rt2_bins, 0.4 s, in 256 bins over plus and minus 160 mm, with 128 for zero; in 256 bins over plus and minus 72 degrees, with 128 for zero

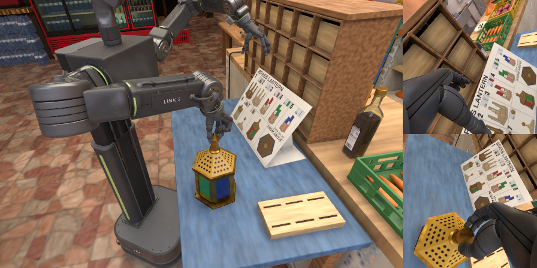R 463 -104 257, -5 -22 -97, 21 95 -23, 27, tips 12 19 104, 20 58 105, 5 59 105, -8 34 55, -18 33 49. L 478 338 386, 0 0 -100, -100 0 0, 81, tips 13 10 103, 18 -89 104, 3 -90 105, -11 -90 102, -24 -88 86. Base. Camera 668 -612 683, -35 72 -60, 92 40 -6

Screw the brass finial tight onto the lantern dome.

0 128 128 128 128 127 97 225 130 140 122 127 120 125 127 120 125 128 128 127 129 129 127 128 128 128 128 128 128 0 128 128 128 128 128 128 128 128 128 128 128 128 128 128 128 128 128 128
